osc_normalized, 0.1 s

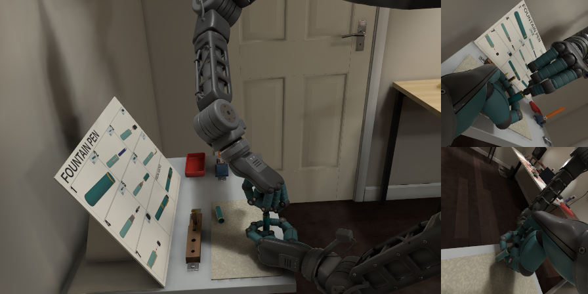R 219 2 81, -2 4 -100, -79 62 3, 1, tips 17 35 106, 20 56 108, 7 45 63, -10 43 55. L 221 -13 46, 16 -99 0, -99 -16 1, 3, tips 18 -33 106, 19 -58 108, 6 -45 63, -10 -43 56. Base. Camera 309 643 559, 0 -90 -44, -100 3 -6

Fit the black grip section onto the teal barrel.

[0.002, -0.003, -0.003, -0.005, 0.000, -0.220, 1.00, 0.000, 0.000, 0.000, 0.000, 0.000, 0.000, 0.000, 0.000, 0.000, 0.000, 0.000, 0.000, 0.000, 0.000, 0.000, 0.000, 0.000, 0.000, 1.00, 0.000, 0.000, 0.000, 0.000, 0.000, 0.000, 0.000, 0.000, 0.000, 0.000, 0.000, 0.000, 0.000, 0.000, 0.000]
